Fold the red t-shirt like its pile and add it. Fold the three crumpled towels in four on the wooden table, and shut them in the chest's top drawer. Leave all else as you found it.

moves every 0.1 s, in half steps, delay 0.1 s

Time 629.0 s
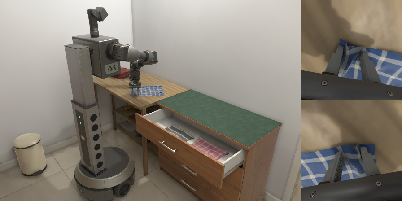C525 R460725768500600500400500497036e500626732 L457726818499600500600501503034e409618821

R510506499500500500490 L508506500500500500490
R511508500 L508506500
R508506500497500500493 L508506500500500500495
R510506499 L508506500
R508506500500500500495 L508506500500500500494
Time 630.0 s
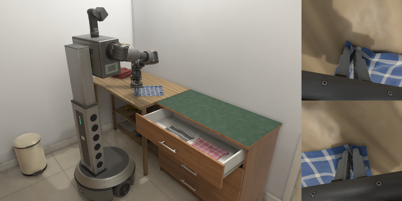C525 R463725768500600500400500497007e501626731 L460726818499600500600501503006e412618818

R507506499
L504506502
hold
hold
R503508500
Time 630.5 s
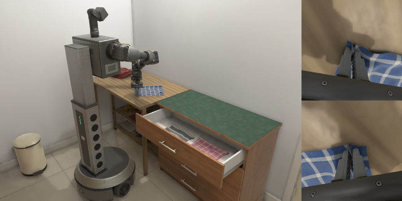C525 R464725768500600500400500497007e502626730 L461726819499600500600501503005e413619818

hold
R503506500
hold
hold
R501502501
hold
R501502501500500500495
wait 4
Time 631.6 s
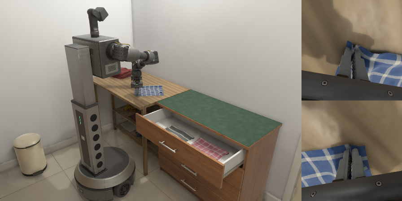C525 R464725768500600500400500497004e502626730 L461726819499600500600501503005e413619818

hold
hold
R500500500500500500509
hold
R501502501500500500490
R501502501
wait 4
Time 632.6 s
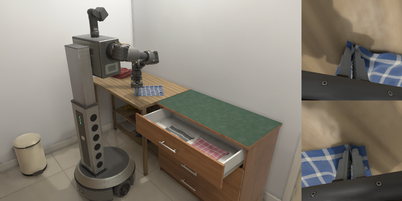C525 R464725768500600500400500498005e502626730 L461726819499600500600501503005e413619818

hold
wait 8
R501502501497500500500
hold
hold
hold
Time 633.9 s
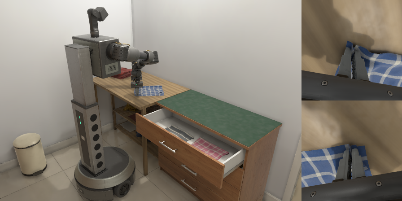C525 R464725768500600499400500498004e501626731 L461726819499600500600501503005e413619818

R504492499500498500500 L501492501500498497500
R506478497501496501500 L504474502500496497500
R506458497503494500500 L507454502500494497500
R506444495501494499500 L506442500500494500500
R509438495500490500500 L502436496500492500500
R511438495499488501500 L500436494500488500500
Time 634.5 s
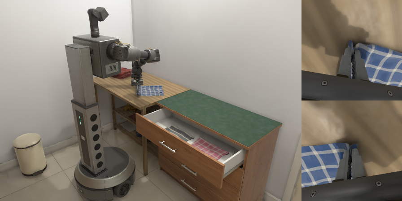C525 R465718768500600501400500494004e505621730 L462718819501600500600499506005e411613821

R513438493500486500500 L496438493500486500500
R516438491499486499500e520448492 L495438491500486500500
R517438492499486499500e517438495 L493436487500488500500
R517438489499488501500e514426498 L490436487500488500500
R517440489499488501500e516430493 L488440484499488501500
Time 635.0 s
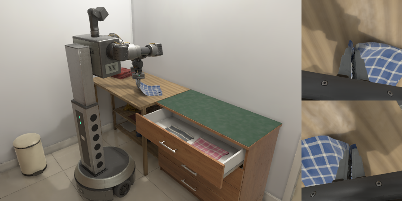C525 R469701766500600501402500482004e510608728 L461701817501600500598499517005e407602825

R517440489500486500500 L488440484499486501500
R517442489500486500500 L489444483500486500500
R516444488500486500500 L488446481500486500500e487464507
R515444486500484500500e510442485 L485444478500484500500e492454500
R509446483499482499500e502430487 L482446475499484501500e492442500
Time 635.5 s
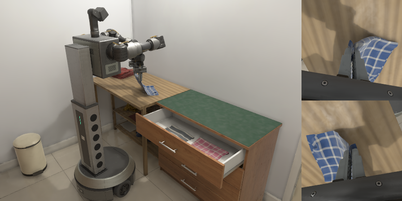C525 R474686763500600501404500471004e514593724 L458686812501600500596499529005e403593827

R506446480499482499500e502436484 L480446473499482501500e493448498
R506448478499482501500e508448479 L477448470499482501500e490458498
R505450476499482501500 L475448465500482500500e489452497
R505450476500482500500 L474450464500484500500e489446494
R504454475499484499500 L473454462500484500500
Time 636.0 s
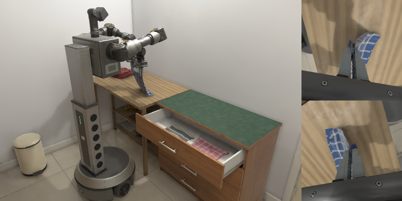C525 R476673758500600501410500456004e516578720 L453672805501600500590499544005e400580827

R501456475499484499500 L471456461499482501500
R498460477499482501500 L471460461499482501500e490462493
R499462479500480500500 L471464461499482501500e495454486
R499466476500480500500 L470466457501480501500e495454486
R498468477500480500500 L467468454501480501500e496468490
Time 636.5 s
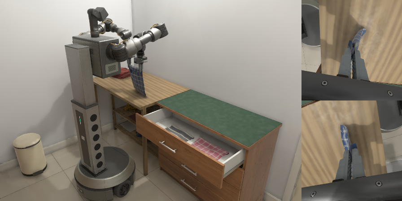C525 R476662752500600500418500443004e517569714 L446661795501600500582499557005e397569826

R496472476497478500500 L465472454500478500500e495476491
R494476479499478499500 L463476455499478501500e495478494
R495482483500484500500 L468482464499484501500
R496488487500488500500 L478490474499490501500
L489496486499494501500
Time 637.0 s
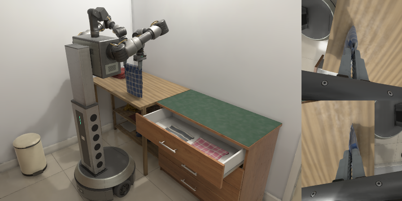C525 R475655747500600501429500429004e518563709 L437654784501600500571499571005e396562823

hold
hold
R500500500
hold
hold
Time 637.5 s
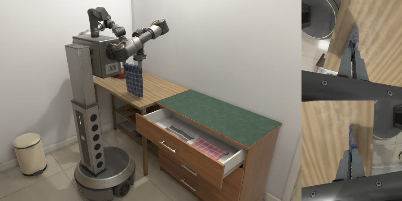C525 R474654746500600500431500427004e518563709 L436654782501600500569500573005e396561823

hold
hold
hold
hold
hold
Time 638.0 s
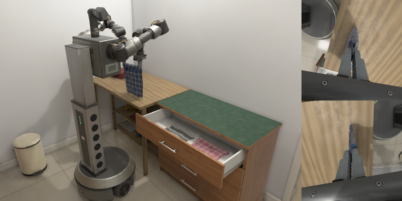C525 R474654746500600500431500427004e518562709 L436654782501600500569500573005e396561823

hold
hold
hold
hold
hold
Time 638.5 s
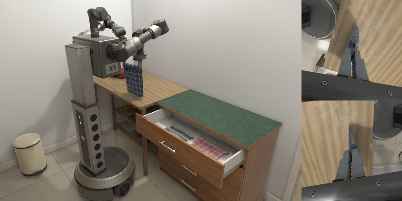C525 R474654746500600500431500427004e518562709 L436654782501600500569500573005e396561823

hold
hold
hold
hold
hold
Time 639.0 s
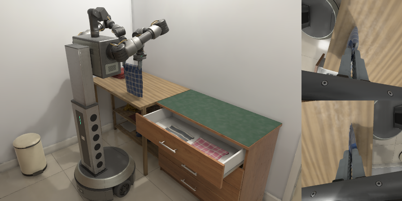C525 R474654746500600500431500427004e518562709 L436654782501600500569500573005e396561823

hold
hold
hold
hold
hold
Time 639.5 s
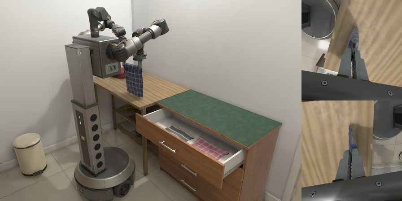C525 R474654746500600500431500427004e518562709 L436654782501600500569500573005e396561823

R507508507 L508508509
R514516517 L517516515
R522524526 L525524523
R526528530 L530530529
R527532532 L532532533
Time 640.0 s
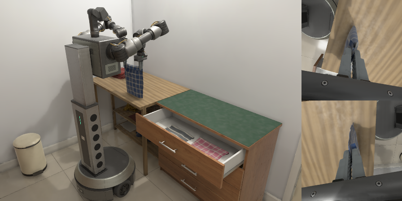C525 R477657749500600500431500427004e519565710 L439656784500600500569500573005e397564824

R526532533499500499500 L530532532
R526530533 L530532529503500500500
R526532530 L529532528
R526532530 L529534528
R527534529 L530534529
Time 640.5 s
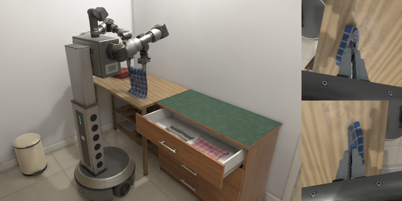C525 R484665757500600499431499427004e519572714 L447665792500600500569500572005e401571824

R527534529 L527534529e513522499
R526536528 L526534530e513518496
R526534528 L527534529
R526536528 L526536528
R527534529e494520514 L526536528
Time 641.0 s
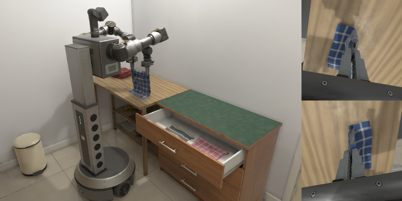C525 R491674764500600499431499427004e518579717 L454674800500600500569500572005e405577824

R528536526e494522514 L526536528
R529536528e494526514 L527536529
R528538526e491528517 L526536528
R526536528 L526534528
R526534528 L526536528
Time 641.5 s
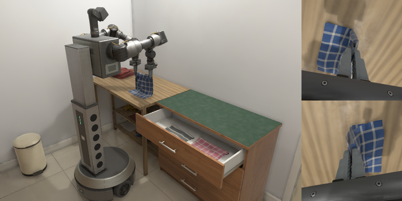C525 R498683772500600499431499427004e516586721 L461683807500600500569500572005e409585822

R526536528 L526536528
R526536528 L526536528
R526536528 L526536528
R526536528 L526536528
R526536528 L526536528
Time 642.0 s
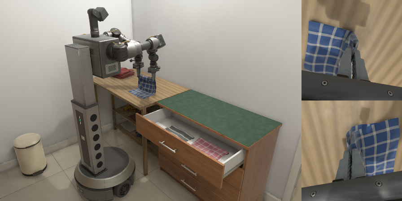C525 R505693779500600499431499427004e513594726 L468693815500600500569500572005e414593819

R525534526 L525534526
R519528520 L519530520
R514520515 L514520515
R507510507 L507510507
hold
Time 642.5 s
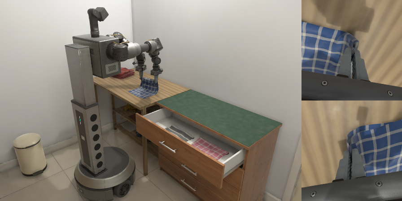C525 R510701785500600499431499427004e507601731 L473701820500600500569500572005e419601814

hold
hold
hold
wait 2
R499498499
hold
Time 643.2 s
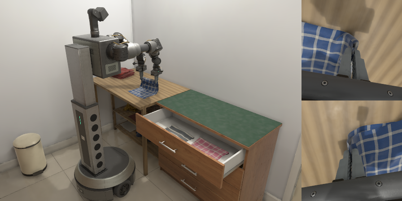C525 R511701785500600499431500427004e507602731 L474701821500600501569499572005e420601814

hold
hold
R493502493500502500500 L493502493
R485506484 L488504484500502500500
R477508478501502501500 L482508478
R472510474501504501500 L478510474499504501500
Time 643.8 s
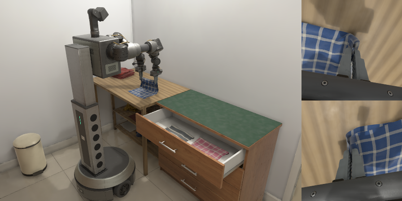C525 R509702783500600500430500428004e509601730 L472702819500600501570499572005e419601815

R471514469 L475512474499504501500
R470516471500504500500e513502488 L477514475497504500500
R474516472500504500500 L477516475
R472518474 L477518475500504500500
R474520472500502500500 L478520477e491506505
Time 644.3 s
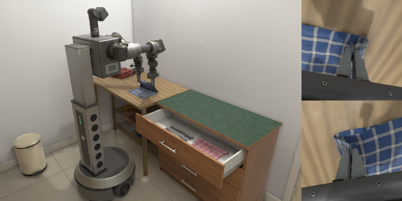C525 R502706776500600500428500431004e513602726 L466706812500600499572500570005e415602818

R474522472500504500500 L479522475500502500500e498508504
R477524472 L481524477500502500500
R475526474499502501500 L481526477500504500500
R477526475500502500500 L481526480500504500500
R478526477500504500500 L482528481
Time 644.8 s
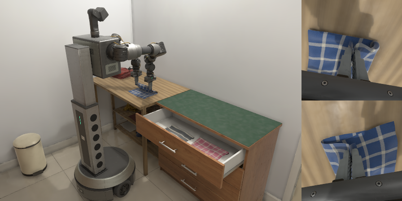C525 R495712769500600500426500433004e515607723 L461712806500600500574500567005e413605820

R479528478 L484528483500502500500
R479532478500502500500 L484530483500504500500
R482534481500502500500 L485534484
R485534484 L486536485
R490528490500502500500e496516501 L490528490e492532500
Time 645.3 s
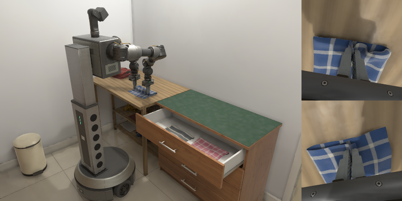C525 R490720764500600500425500434004e515613722 L457720802500600500575500566005e413610820

R493522493 L493520493e489528503
L497510497
R499504499
L499504501
R500502500
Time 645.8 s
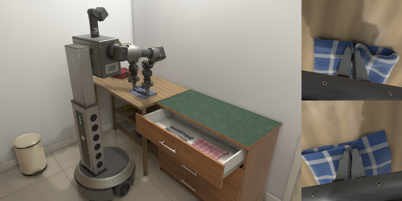C525 R489723763500600500424500435004e514616722 L456723801500600500575500566005e411615820

hold
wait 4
R500502500
hold
R500502500
R500502500
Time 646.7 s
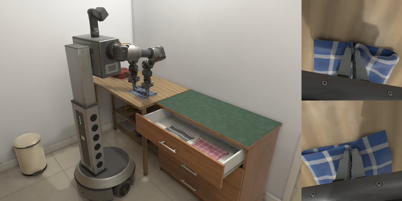C525 R489724763500600500424500435004e514616722 L456723801500600500575500566005e411616820

hold
R500502500
R500502500
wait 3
R499502499500500500510 L499500499500500500510
R496502496500500500508 L497500497500500500507
R493500496500500500514 L494502497500500500513
R493500496 L493502496
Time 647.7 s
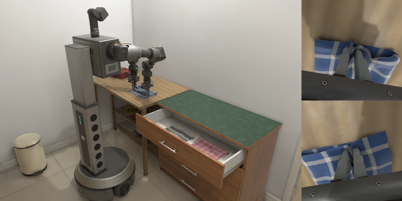C525 R488724762500600500424500435014e514616722 L455723800500600500575500566013e411615820

R493500496500500500507 L495500494500500500512
R495500494 L495498494
R495500494500500500506 L495498494500500500506
R495500494 L493500496
R496500496500500500504 L496500496500500500504
